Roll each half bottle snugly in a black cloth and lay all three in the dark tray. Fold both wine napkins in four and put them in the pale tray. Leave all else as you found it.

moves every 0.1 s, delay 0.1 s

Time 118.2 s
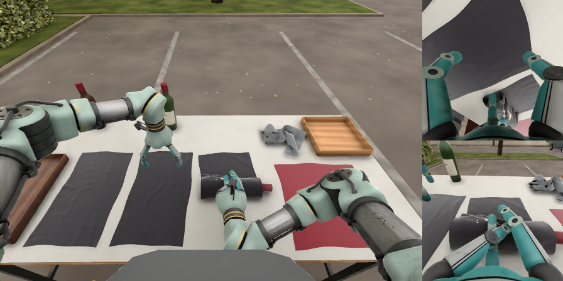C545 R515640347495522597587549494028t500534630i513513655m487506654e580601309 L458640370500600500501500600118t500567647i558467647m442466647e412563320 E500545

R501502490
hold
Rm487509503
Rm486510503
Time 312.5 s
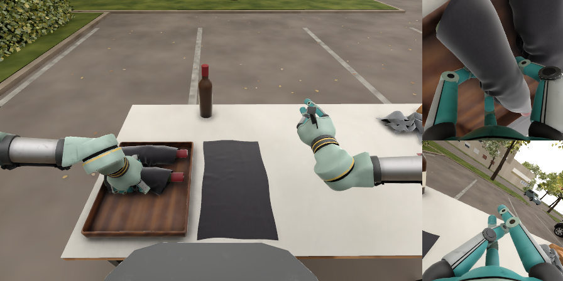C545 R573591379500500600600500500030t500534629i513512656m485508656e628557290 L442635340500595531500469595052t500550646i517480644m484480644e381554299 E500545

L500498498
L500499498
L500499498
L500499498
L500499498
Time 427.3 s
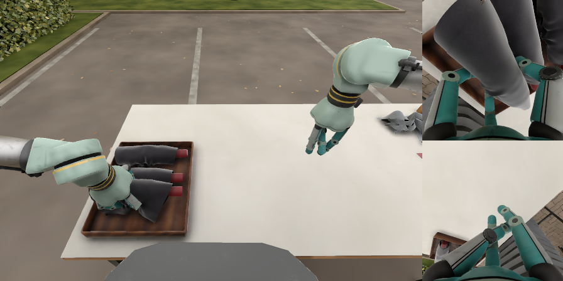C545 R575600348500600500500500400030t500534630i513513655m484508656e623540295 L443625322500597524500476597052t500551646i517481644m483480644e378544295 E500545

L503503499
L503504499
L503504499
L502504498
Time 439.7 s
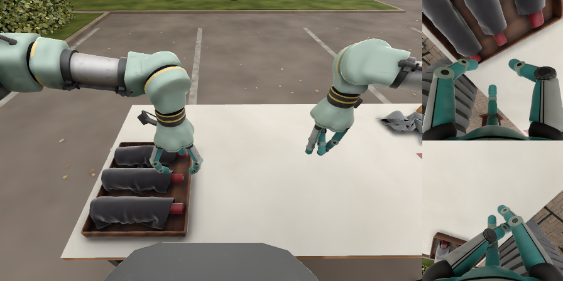C545 R575601348500600500500500400030t500534630i513513655m484508656e623540295 L483601335500600499500501600060t500540647i532481646m467481646e416529319 E500545

L525496517t500498500i498501500m502501500
L522497515i503498501m497499501
L518498512
L514499509
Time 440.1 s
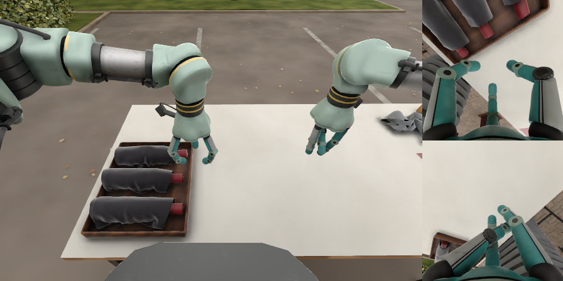C545 R575601348500600500500500400030t500534630i513513655m484508656e622540295 L492601341500600499500501600057t500537647i531482647m469482647e425529321 E500545

L509499506m499499500
hold
L501498500
hold
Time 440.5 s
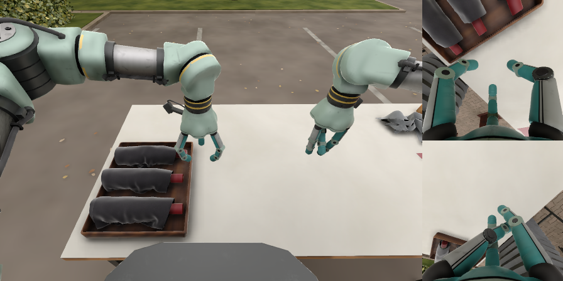C545 R575601348500600500500500400030t500534630i513513655m484508656e623540295 L495601343500600500500500600059t500538647i533481647m468481647e428529322 E500545

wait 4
L498499498
hold
hold
L498499499
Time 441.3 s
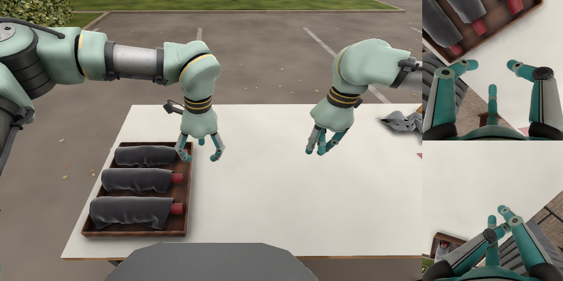C545 R575601348500600500500500400030t500534630i513513655m484508656e623540295 L494601342500600500500500600059t500538647i533481647m468481647e428529322 E500545

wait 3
Rt500490509i506503502m494504501
Rt500461523i524512502m477514501
Rt500429525i543521497m461524497
Rt500407511i549524490m454528491
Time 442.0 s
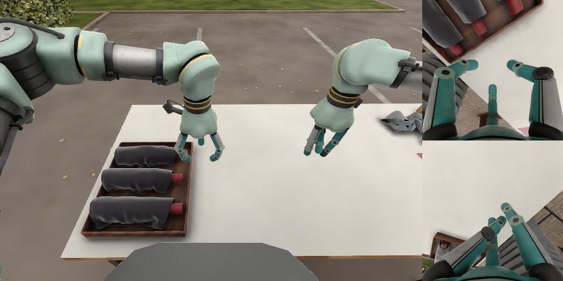C545 R575601348500600500500500400035t500500651i532522657m466519657e623540295 L494601343500600500500500600059t500538647i533481647m468481647e428529322 E500545

Rt500419496i537518490m466520491
Rt500452491i522511492m477513492
Rt500478492i510505496
hold
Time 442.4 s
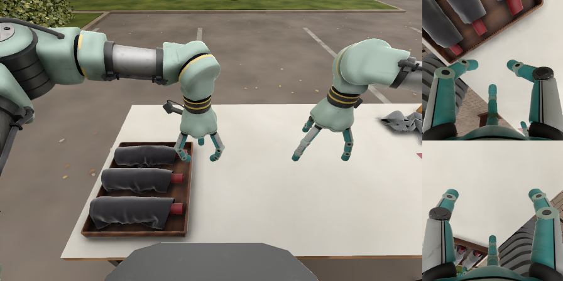C545 R575601348500600500500500400142t500422649i569540648m431540648e623540295 L494601343500600500500500600059t500538647i533481647m468481647e428529322 E500545

Rt500496498
Rm499501499 B500498500
B500494500
B500489500
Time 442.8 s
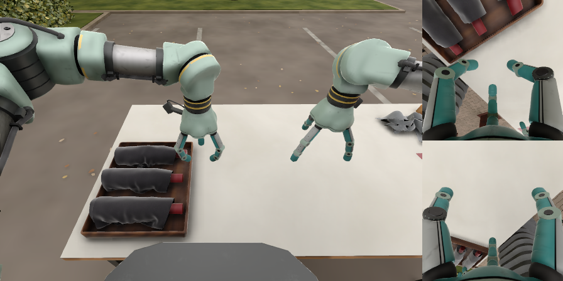C545 R575601348500600500500500400142t500418647i570541647m429541647e623540295 L494601343500600500500500600059t500538647i533481647m468481647e428529322 E500545

B500483500
B500477500
B500473500
B500468500
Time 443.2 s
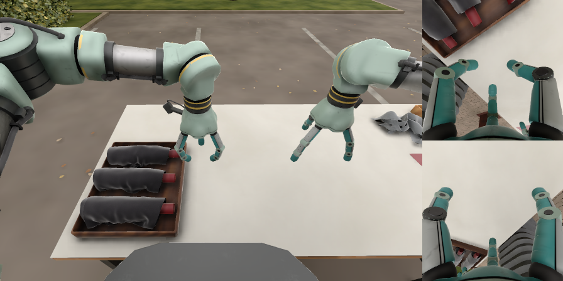C545 R575601348500600500500500400142t500418647i571541647m429541647e623540295 L494601343500600500500500600059t500538647i533481647m468481647e428529322 E500545

B500463499
B500459500
B500455500
B499451500
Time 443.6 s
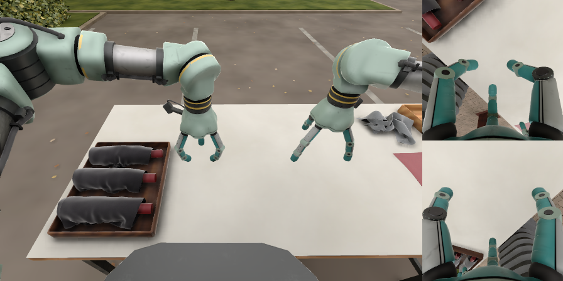C545 R575601348500600500500500400142t500418647i571541647m429541647e623540295 L494601343500600500500500600059t500538647i533481647m468481647e428529322 E500545

B499448499
B500444499
B500441499
B500439500
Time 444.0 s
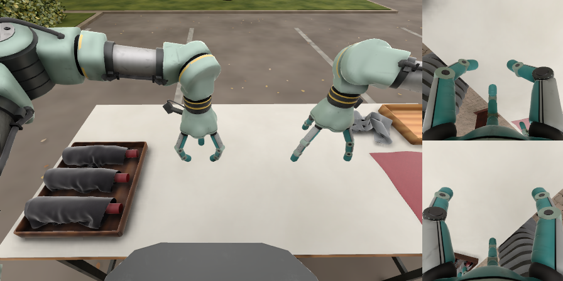C545 R575601348500600500500500400142t500418647i571541647m429541646e623540295 L494601343500600500500500600059t500538647i533481647m468481647e428529322 E500545

B500437500
B500434500
B500433499
B500432499
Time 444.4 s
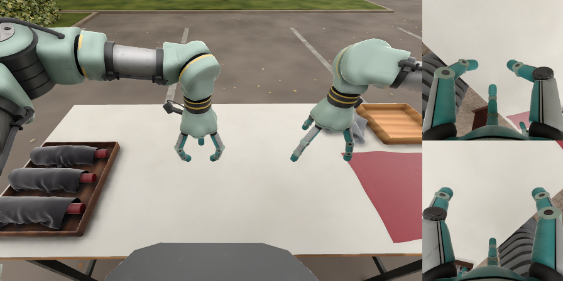C545 R575601348500600500500500400142t500418647i571541647m429541647e623540295 L494601343500600500500500600059t500538647i533481647m468481647e428529322 E500545

B499432499
B499431500
B500432500
B500432500
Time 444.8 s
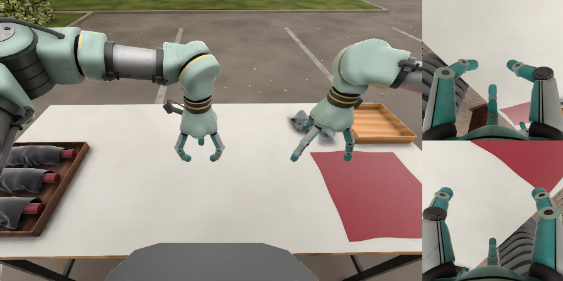C545 R575601348500600500500500400142t500418647i571541647m429541646e622540295 L494601343500600500500500600059t500538647i533481647m468481647e427529322 E500545

B500433499
B500435499
B500437500
B500439500
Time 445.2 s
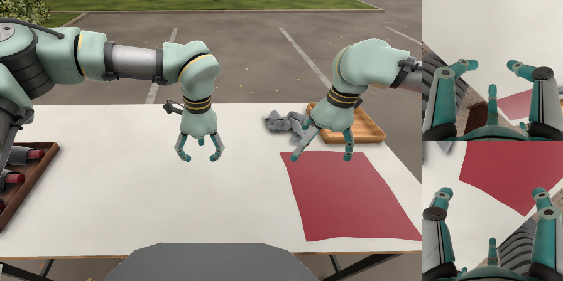C545 R575601348500600500500500400142t500418647i571541647m429541647e622540295 L494601342500600500500500600059t500538647i533481647m468481647e427529322 E500545

B500442500
B499445499
B499448499
B500452500
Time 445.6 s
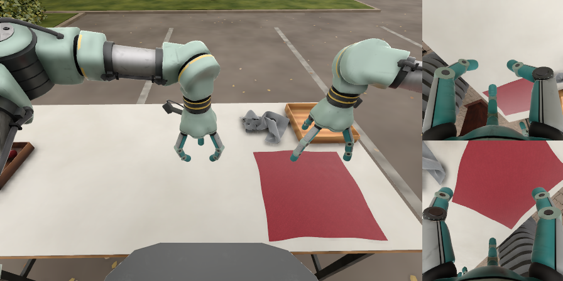C545 R575601347500600500500500400142t500418647i571541647m429541647e622540295 L494601342500600500500500600059t500538647i533481647m468481647e427529322 E500545

B500456500
B500459500
B500464500
B500469500
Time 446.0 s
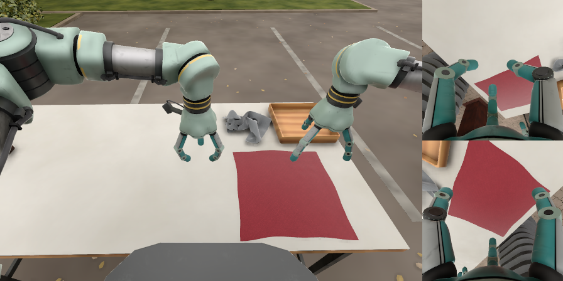C545 R574601348500600500500500400142t500418647i571541647m429541647e622540295 L494601343500600500500500600059t500538647i533481647m468481647e427529322 E500545

B500474499
B500479500
B500484500
B500489500
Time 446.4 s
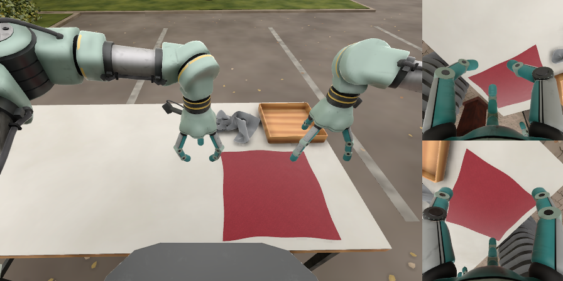C545 R574601348500600500500500400142t500418647i571541647m429541646e622540295 L494601343500600500500500600059t500538647i533481647m468481647e426529322 E500545

B500495500
hold
hold
L501501498500499500500t500505500i504498500m496497500
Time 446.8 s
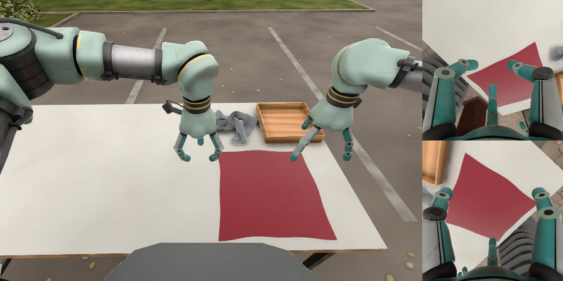C545 R575601348500600500500500400142t500418647i571541647m429541647e622540295 L494601343500600500500500600059t500538647i533481647m468481647e427529322 E500545

L505503498500498500500t500513500i511494500m488493500
L509507498500496500500t500521500i518490500m482489500
L511510498500494500500t500524500i522487500m477487500
L514513498500492500500t500527500i524486500m476486500
